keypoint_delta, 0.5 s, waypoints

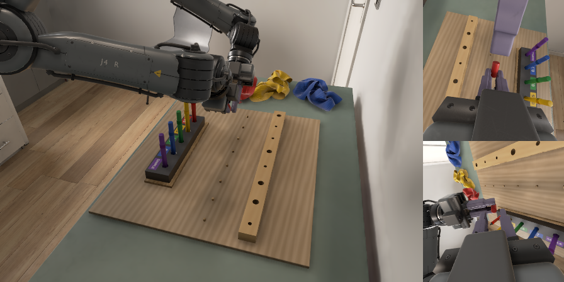R 30 411 735, 21 70 68, -21 71 -67, 29. L 45 453 784, -21 71 -67, -95 0 30, 13. Base. Camera 1426, -1 59 81, 100 1 0

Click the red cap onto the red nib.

R504519519503502498502501498 L499500500514500496490499503
